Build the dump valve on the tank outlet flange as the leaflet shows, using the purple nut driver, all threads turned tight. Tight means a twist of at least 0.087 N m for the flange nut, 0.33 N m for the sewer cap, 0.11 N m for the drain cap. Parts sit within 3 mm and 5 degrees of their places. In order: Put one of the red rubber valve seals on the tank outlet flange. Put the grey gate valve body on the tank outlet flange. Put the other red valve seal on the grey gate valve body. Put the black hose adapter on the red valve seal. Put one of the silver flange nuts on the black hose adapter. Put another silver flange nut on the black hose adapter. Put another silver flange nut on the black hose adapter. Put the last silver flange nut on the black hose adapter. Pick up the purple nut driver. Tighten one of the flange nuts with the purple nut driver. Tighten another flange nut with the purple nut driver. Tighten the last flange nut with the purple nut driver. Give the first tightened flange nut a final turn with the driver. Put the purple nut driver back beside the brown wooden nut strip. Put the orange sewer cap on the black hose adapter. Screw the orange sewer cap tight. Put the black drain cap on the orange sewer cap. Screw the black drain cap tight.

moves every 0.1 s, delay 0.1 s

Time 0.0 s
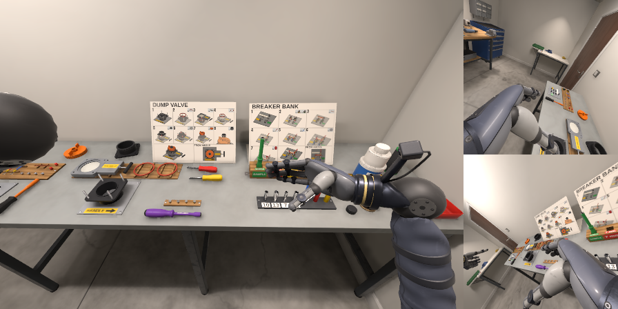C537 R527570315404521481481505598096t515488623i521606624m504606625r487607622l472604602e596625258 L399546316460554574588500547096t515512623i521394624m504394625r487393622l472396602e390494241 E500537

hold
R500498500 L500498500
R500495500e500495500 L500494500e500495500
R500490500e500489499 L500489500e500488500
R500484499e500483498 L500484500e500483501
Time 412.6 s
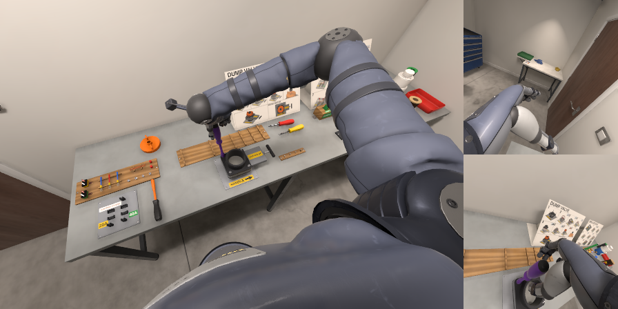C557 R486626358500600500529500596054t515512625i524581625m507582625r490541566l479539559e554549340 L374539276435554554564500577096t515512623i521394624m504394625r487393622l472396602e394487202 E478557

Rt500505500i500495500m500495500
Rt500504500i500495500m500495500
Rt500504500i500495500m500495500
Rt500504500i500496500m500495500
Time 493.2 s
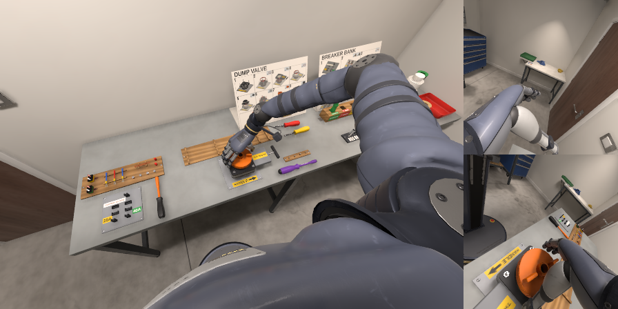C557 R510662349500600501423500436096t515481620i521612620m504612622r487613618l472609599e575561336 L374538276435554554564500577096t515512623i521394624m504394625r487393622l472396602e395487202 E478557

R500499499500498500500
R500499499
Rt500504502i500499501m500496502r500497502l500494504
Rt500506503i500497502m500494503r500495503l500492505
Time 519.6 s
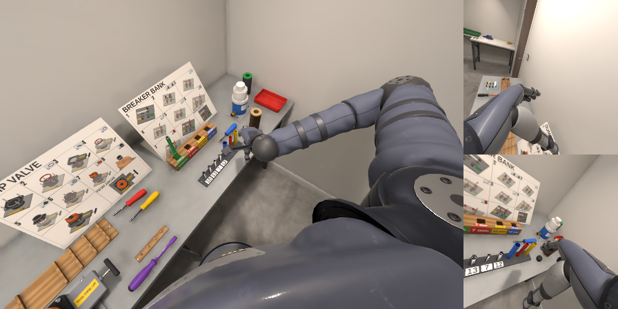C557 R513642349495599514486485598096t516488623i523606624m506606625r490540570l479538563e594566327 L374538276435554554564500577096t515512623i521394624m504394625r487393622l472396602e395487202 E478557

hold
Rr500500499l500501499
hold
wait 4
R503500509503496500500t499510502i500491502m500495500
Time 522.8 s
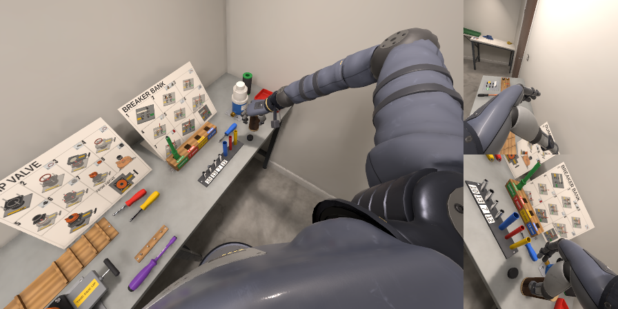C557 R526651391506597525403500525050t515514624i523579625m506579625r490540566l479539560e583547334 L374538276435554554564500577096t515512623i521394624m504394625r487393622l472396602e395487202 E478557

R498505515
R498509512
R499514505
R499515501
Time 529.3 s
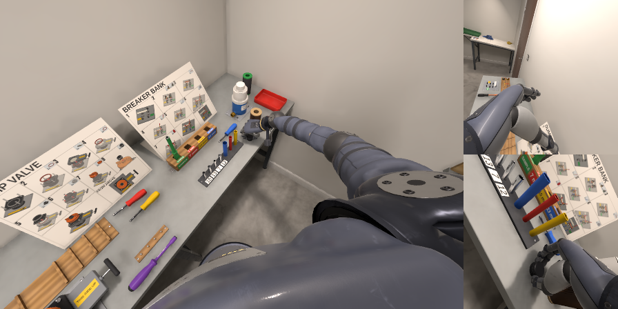C557 R526685396506597525403500524025t515526624i524566625m506566625r490542556l478541551e577601318 L374538276435554554564500577096t515512623i521394624m504394625r487393622l472396602e395487202 E478557

Re492515490
Re490514490
Re489514490
Re487514490
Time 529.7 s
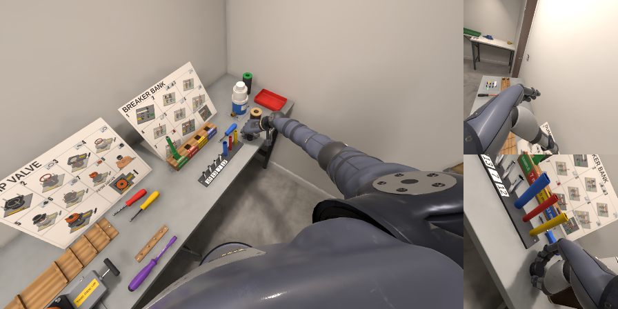C557 R526685396506597525403500524025t515526624i524566625m506566625r490542556l478541551e574607313 L374538276435554554564500577096t515512623i521394624m504394625r487393622l472396602e395487202 E478557

Re486513491
R500500500e486511492
R500492500e495507493
R500481501e506502495
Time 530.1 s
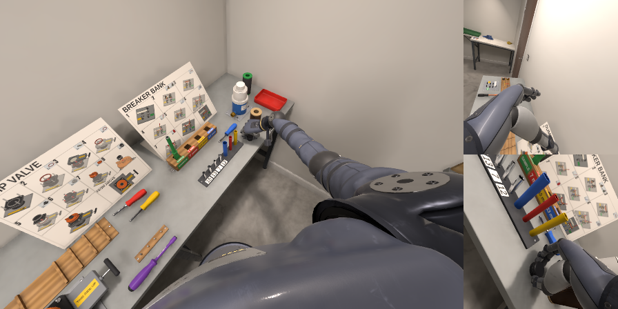C557 R526685395506597525403500525025t515526624i524566625m506566625r490542556l478541551e568613309 L374538276435554554564500577096t515512623i521394624m504394625r487393622l472396602e395487202 E478557

R500471501t502512497i499493498m500494498r500501499e513498497
R500468500e514497498
R500467500
R500467500499500501500
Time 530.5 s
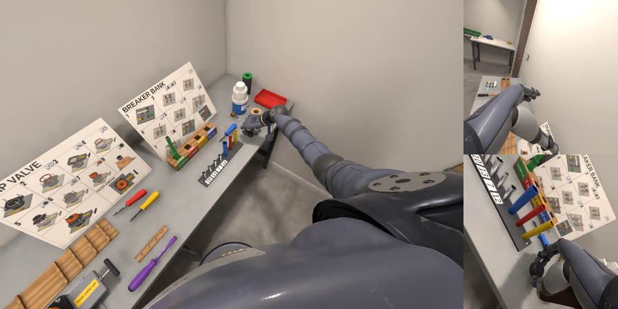C557 R526675395506597525403500525026t516525624i524566625m506566625r490543556l478541551e572613307 L374538276435554554564500577096t515512623i521394624m504394625r487393622l472396602e395487202 E478557

R500467500498501502500
R499467500498501502500
R499465497498502503500
R498462492497503503500
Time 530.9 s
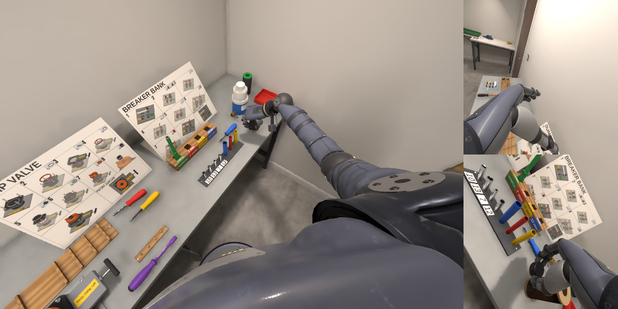C557 R526663395505597524403499525026t516525624i524566625m506566625r490543556l478541551e577610308 L374538276435554554564500577096t515512623i521394624m504394625r487393622l472396602e395487202 E478557

R495462480497503503500t501514497
R491465467498504503500t501515496m500493497
R488478456498505503500t501517496i498492498m500492497
R486491449498505502500t501518495i498491497
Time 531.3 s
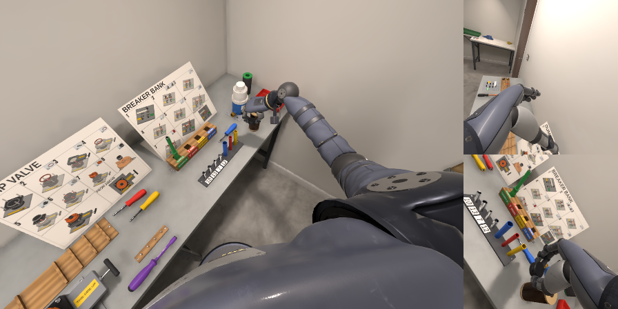C557 R524647389502598521405496529026t516525624i524566625m506566625r490543556l478541551e584609304 L374538276435554554564500577096t515512623i521394624m504394625r487393622l472396602e395487202 E478557

R484499446499505500500
R484500446501505498500e504518465
R484500446502504496500e497519465
R484500448502504495500
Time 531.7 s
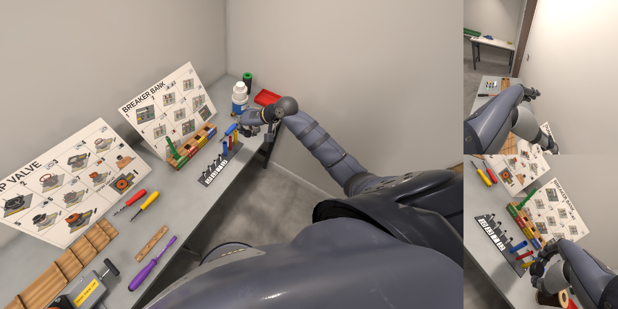C557 R518643368502598520407495537025t516525624i524566625m506566625r490543556l478541551e589615291 L374538276435554554564500577096t515512623i521394624m504394625r487393622l472396602e395487202 E478557

R487500459502503495500e492514474
R491501471502502496500e486515478
R496500485e489511486
R499500495500500499500t501515497i499493499m499493498
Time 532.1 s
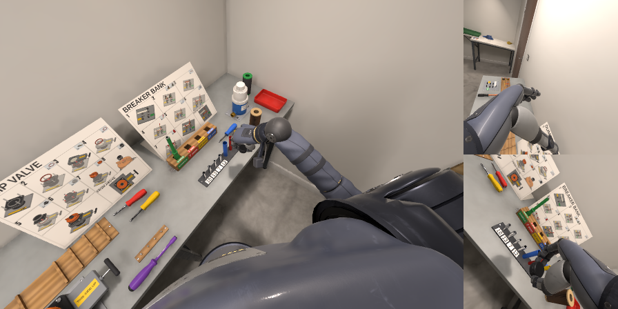C557 R512643349509597523409499542025t516525624i524566625m506566625r490543556l478541551e586622279 L374539276435554554564500577096t515512623i521394624m504394625r487393622l472396602e395487203 E478557

Rt501513497i499494499m499494498
Rt501512497
hold
hold
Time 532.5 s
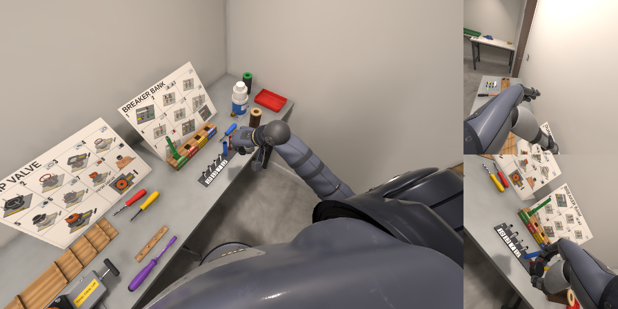C557 R511642346511597523409500542026t516525624i524566626m505566625r490543556l478541551e585623278 L374538276435554554564500577096t515512623i521394624m504394625r487393622l472396602e395487202 E478557

hold
B500500496
B500500487
B500500475
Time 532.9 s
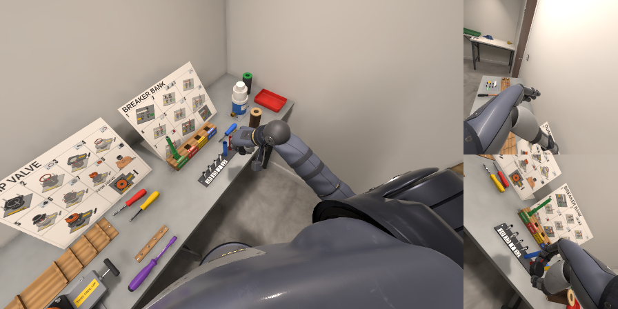C557 R512642346511597523409500542026t516525624i524566626m505566625r490543556l478541551e585623278 L374538276435554554564500577096t515512623i521394624m504394625r487393622l472396602e395487202 E478557

B500500464
L502499502 B500500454
R502500501 B500500445
L501500501 B500500438
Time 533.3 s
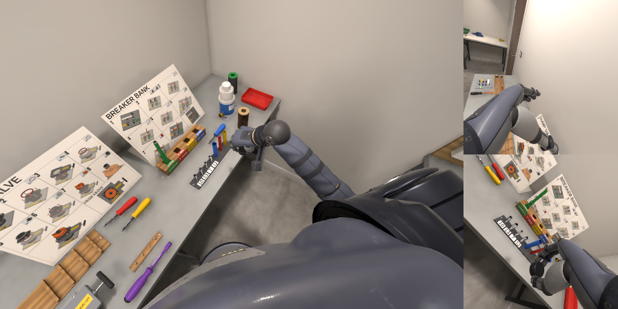C557 R512642346511597523409500542026t516525624i524566626m505566625r490543556l478541551e585623278 L374538276435554554564500577096t515512623i521394624m504394625r487393622l472396602e395487203 E478557

B500500432
B500500427
R501500499 B500500422
B500500419
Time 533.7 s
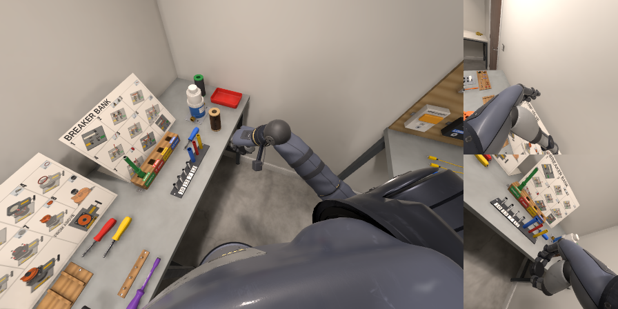C557 R512642346511597523409500542026t516525624i524566626m505566625r490543556l478541551e585623278 L374538276435554554564500577096t515512623i521394624m504394625r487393622l472396602e395487203 E478557

L501499501 B500500419
Rt500512497m501494498 B500500420
B500500421
L500500499 B500500424
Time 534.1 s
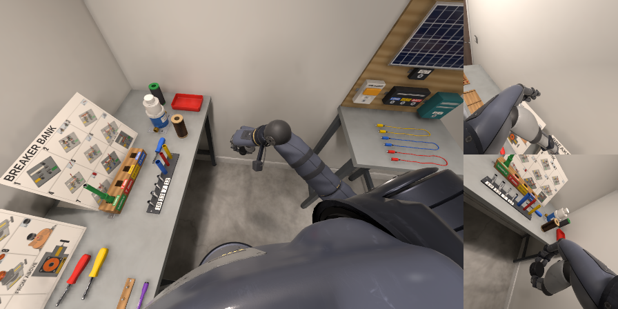C557 R512642346511597523409500542026t516525624i524566626m506566625r490543556l478541551e587623275 L374538277435554554564500577096t515512623i521394624m504394625r487393622l472396602e395486206 E478557

B500500429
B500500436
L500500499 B500500444
R499500500 B500500452
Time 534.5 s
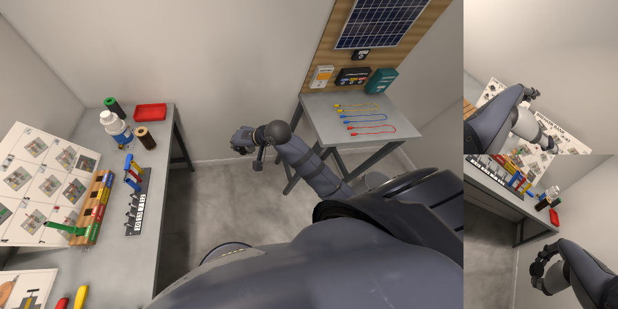C557 R512643346511597523409500542026t515525624i524566626m507566625r490543556l478541551e585623278 L374538277435554554564500577096t515512623i521394624m504394625r487393622l472396602e395486203 E478557

L499500498 B500500461
B500500471
B500500482
R498499499 L499500498
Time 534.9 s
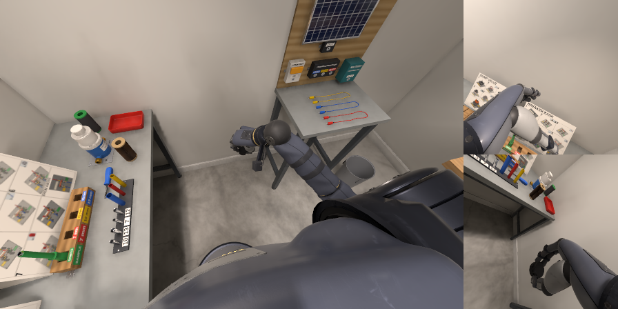C557 R512643346511597523409500542026t515525624i524566626m507566625r490543556l478541551e585623278 L374538276435554554564500577096t515512623i521394624m504394625r487393622l472396602e395487202 E478557

hold
R499500500
hold
hold
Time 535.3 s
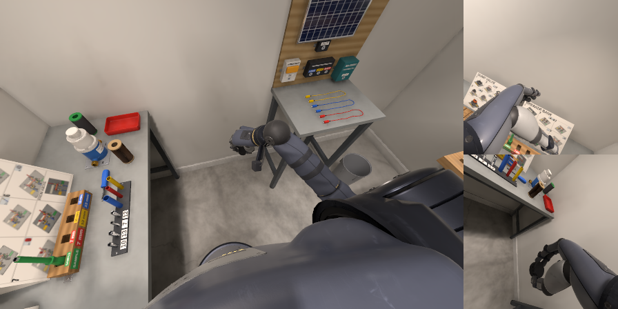C557 R511642346511597523409500542026t515525624i524566626m507566625r490543556l478541551e585623278 L374538276435554554564500577096t515512623i521394624m504394625r487393622l472396602e395487202 E478557

L501500501
hold
hold
hold
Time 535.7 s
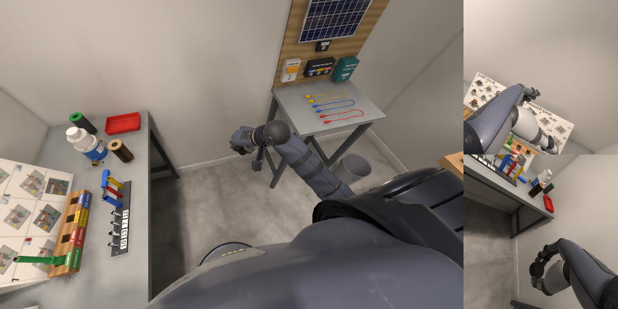C557 R511643346511597523409500542026t515525624i524566626m507566625r490543556l478541551e584623278 L374538276435554554564500577096t515512623i521394624m504394625r487393622l472396602e395487202 E478557

R494506501499495503500
R487513502499490507500
R484516504499488510500
R483514505500488511500t501514497i499493498m499493498
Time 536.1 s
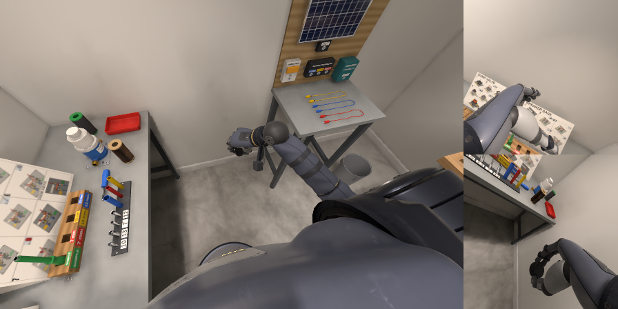C557 R508646347502597523406494533026t515525624i524566626m507566625r490543556l478541551e585623278 L374538276435554554564500577096t515512623i521394624m504394625r487393622l472396602e395487202 E478557

R483511507502489514500t501516496i499492497m499493497
R483508509504491516500t501518496i499491498m499492497
R485504513506494518500m500492497
R486499518508497519500
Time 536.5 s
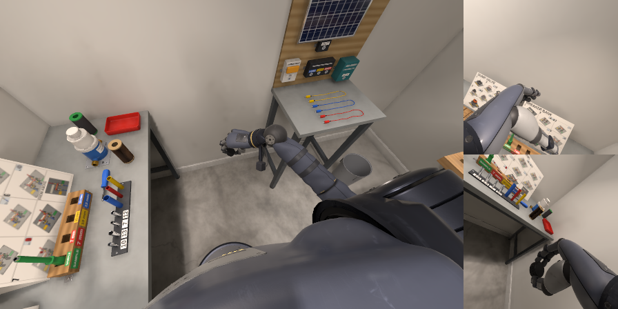C557 R499650350479594525405474518025t515525624i524566625m506566625r490543556l478541551e585623278 L374538276435554554564500577096t515512623i521394624m504394625r487393622l472396602e395487202 E478557

R491495524511501520500i498491497
R495491529512506519500
R502489534513511518500
R509487538514515516500t502515496i499493498m500493498
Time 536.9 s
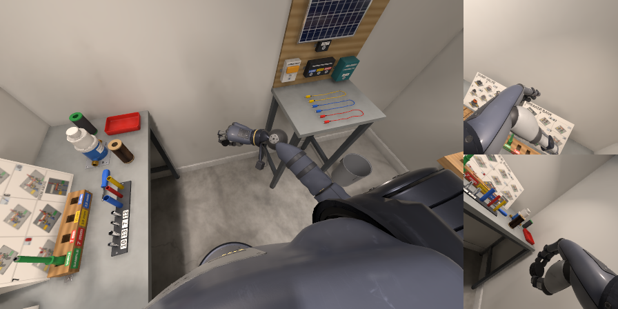C557 R495647362456580541417446516025t515525625i524566625m506566625r490543556l478541551e582624276 L374538276435554554564500577096t515512623i521394624m504394625r487393622l472396602e395487202 E478557

R518487540513520513500t502517496i499492498
R525488541511524510500t502518495m500492497
R532491539509526506500
R535494536506527503500
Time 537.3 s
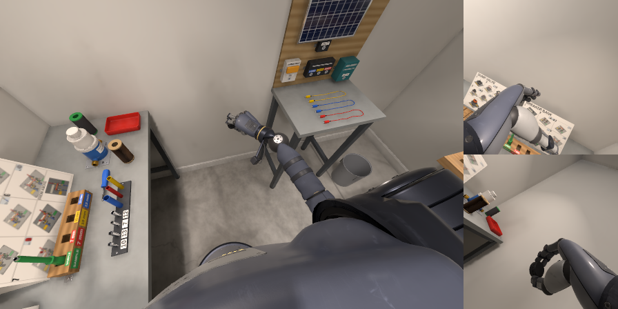C557 R502642378457564564433430525026t515525625i524566625m506566625r490543556l478541551e574628272 L374538276435554554564500577096t515512623i521394624m504394625r487393622l472396602e395487202 E478557

R534499528502525500500e471508489
R532501521499523498500
R529504514496521496500
R528509507491520493500e430503489
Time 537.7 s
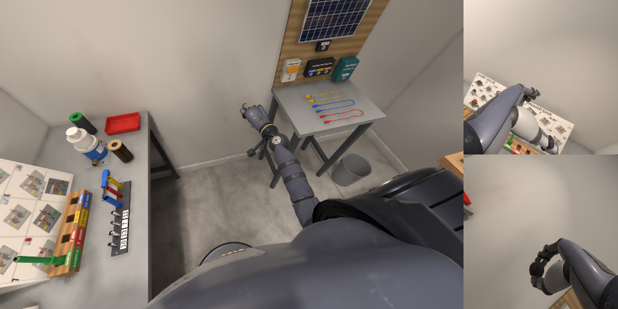C557 R519641392486561578448429547025t516525625i524566625m506566625r490543556l478541551e561632268 L374538276435554554564500577096t515512623i521394624m504394625r487393622l472396602e394487202 E478557

R524514499486517491500e435498492
R517514492484513491500e450495495
R509509492489507494500
R504503496
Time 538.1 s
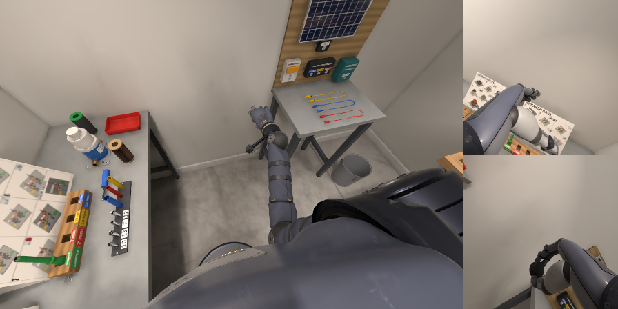C557 R529646391507573567453443567025t516525625i524566625m506566625r490543556l478541551e537632265 L374538276435554554564500577096t515512623i521394624m504394625r487393622l472396602e395487202 E478557

R502500499499501499500t501515496i499492498m500493497
Rt500512497i499494498m500494498
hold
R501497501501501500500
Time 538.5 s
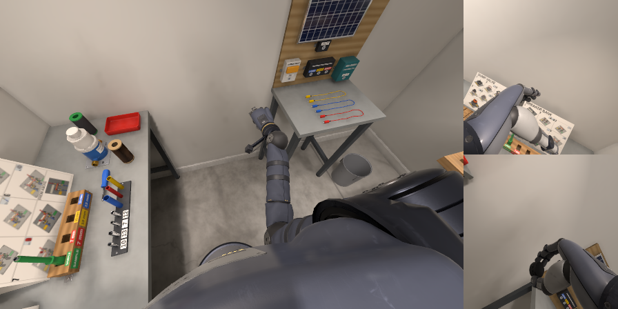C557 R530647390511576564453447571026t516525625i524566625m506566625r490543556l478541551e534631264 L374538276435554554564500577096t515512623i521394624m504394625r487393622l472396602e395487202 E478557

R504492504504503500500e507501500
R508487507508505500500e513503500
R512483508511506501500e513502500
R514478509513508501500e504501500
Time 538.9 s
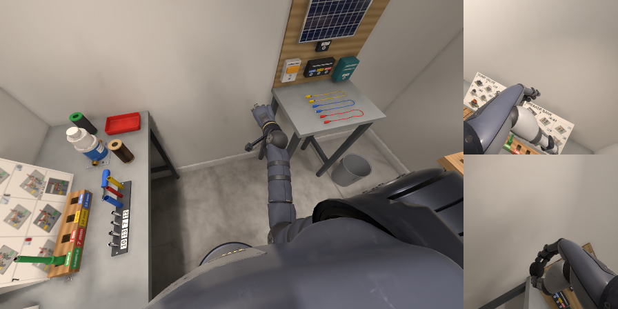C557 R532643392514571569457441568026t515525624i524566625m506566625r490543556l478541551e536631264 L374538276435554554564500577096t515512623i521394624m504394625r487393622l472396602e395487202 E478557

R515475508514509501500e496499500
R515474507515510501500t501513497
R516473505515510501500
R517474503515510500500
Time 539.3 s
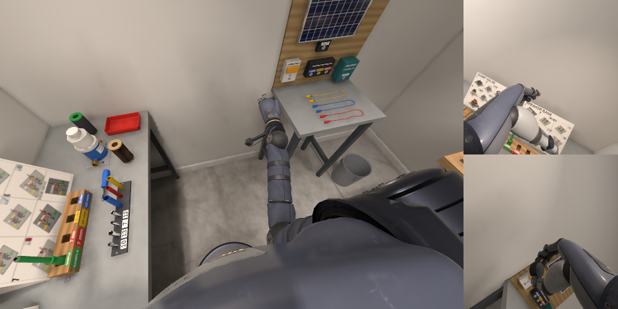C557 R539632396523555580467427560026t515525624i524566625m506566625r490543556l478541551e536631264 L374538276435554554564500577096t515512623i521394624m504394625r487393622l472396602e395487202 E478557

R517476501514509500500
R511485500509506500500
R505494500i499494499
hold
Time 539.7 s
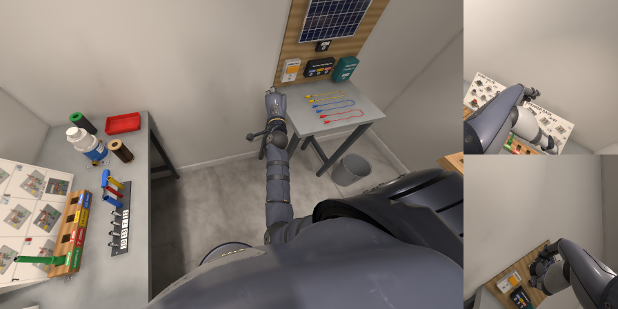C557 R545623396532542585472418551026t515525625i524566625m506566625r490543556l478541551e534631264 L374538276435554554564500577096t515512623i521394624m504394625r487393622l472396602e395487202 E478557

hold
hold
R505493499504502500500
R511485499508504499500
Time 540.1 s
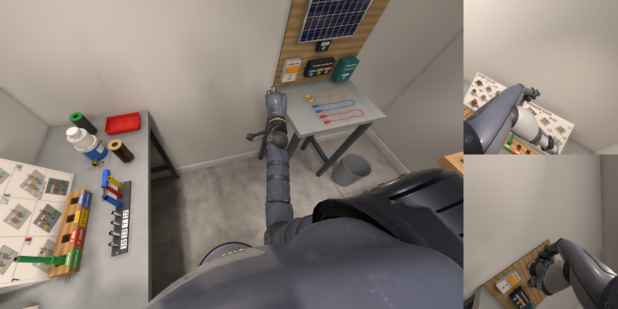C557 R545623396532542585472418551026t515525624i524566625m506566625r490543556l478541551e534631264 L374538276435554554564500577096t515512623i521394624m504394625r487393622l472396602e395487202 E478557

R515480499510505499500
R516479498511506499500
R516479497511507498500e510502502
R516480497510507498500e513502502
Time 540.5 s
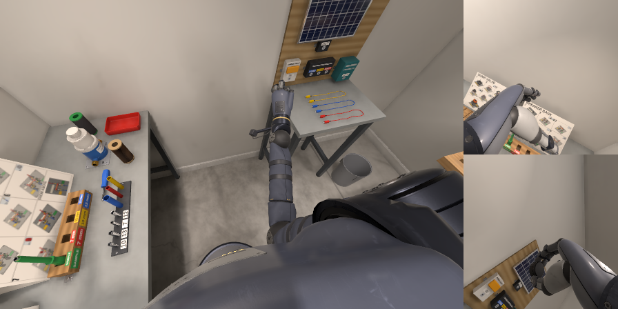C557 R552614396540528588475412539026t515525624i524566625m506566625r490543556l478541551e536631265 L374538276435554554564500577096t515512623i521394624m504394625r487393622l472396602e395487202 E478557

R513484497509505499500
R509488497507504500500
R505494498
hold
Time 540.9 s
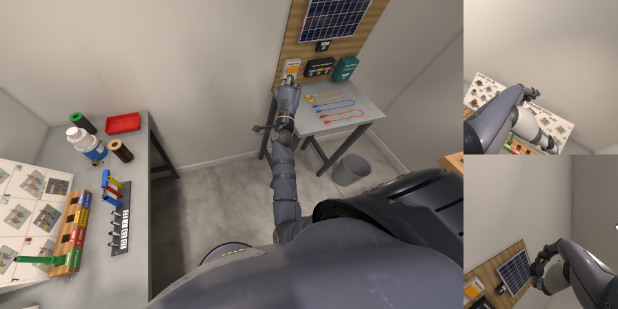C557 R557608395546518587476408531026t515525624i524566625m506566625r490543556l478541551e540632266 L374538276435554554564500577096t515512623i521394624m504394625r487393622l472396602e395487202 E478557

hold
hold
hold
Re510501500
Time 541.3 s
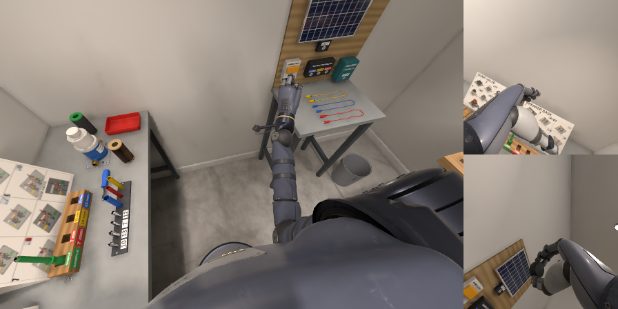C557 R557607394547517587476408531026t515525624i524566625m506566625r490543556l478541551e540632266 L374538276435554554564500577096t515512623i521394624m504394625r487393622l472396602e395487202 E478557

Re519502500
R501500500e524502501
Re526501502
Re529499503
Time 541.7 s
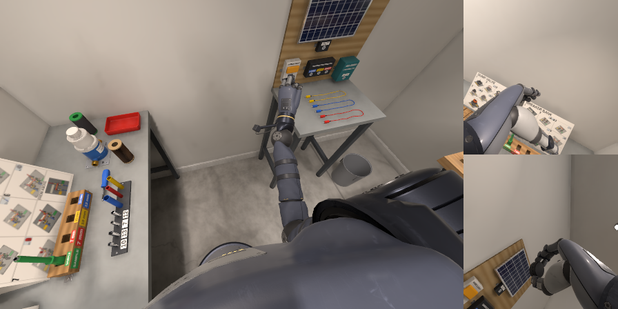C557 R557607394547517587476408531026t515525624i524566625m506566625r490543556l478541551e547633266 L374538276435554554564500577096t515512623i521394624m504394625r487393622l472396602e395487202 E478557

R500500500e532498504
Re536496506
Re539494509
R500500500e541491511
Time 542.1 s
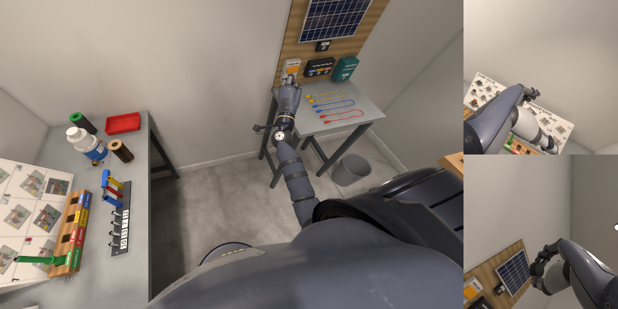C557 R557607394547517587476408531026t515525624i524566625m506566625r490543556l478541551e560632267 L374538276435554554564500577096t515512623i521394624m504394625r487393622l472396602e395487202 E478557

Rt502513497e542488514
Re542484517
Re540481520
Rt501515496i499492498m500493497e538478522
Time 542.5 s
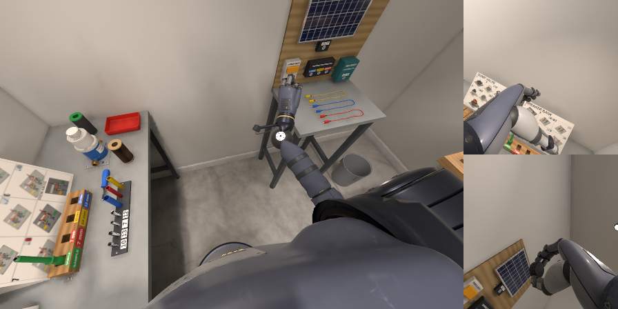C557 R557607394547517587476408531026t516525625i524566625m506566625r490543556l478541551e578627273 L374538276435554554564500577096t515512623i521394624m504394625r487393622l472396602e395487202 E478557

Rt501517496m500492497e535475524
R499500500t501518495i499491497e531472526
Re527471527
Rt501516496i498492498e523470527
